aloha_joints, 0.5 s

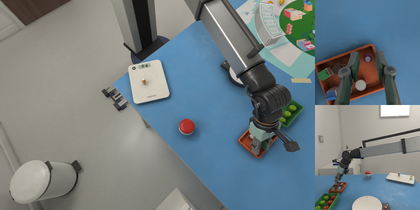R joints 18 81 226 227 0 -51 0, 1018 -308 53, 48 -15 -86, -31 -95 0, 28. Torso joints 649. Base. Camera 859 -617 677, -33 22 -92, 67 74 -6
[0.307, 1.417, 0.226, 0.227, -0.003, -0.891, 0.004, 0.29, 0.649, 0.000, 0.000, 0.000]

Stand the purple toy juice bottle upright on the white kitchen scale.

[0.308, 1.417, 0.226, 0.227, -0.003, -0.890, 0.004, 0.00, 0.649, 0.000, 0.000, 0.000]
